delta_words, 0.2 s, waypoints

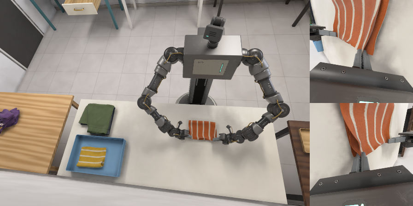R 115 1443 358, 71 70 -8, 70 -71 -1, 3. L 308 1438 327, -71 70 8, 69 71 -15, 3. Base. Camera 2270, -11 90 43, 99 12 0

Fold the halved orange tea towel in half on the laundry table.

R down 3 near 2 tipaway 1 close 3 L right 1 down 3 near 2 tipaway 1 close 3 B500500500
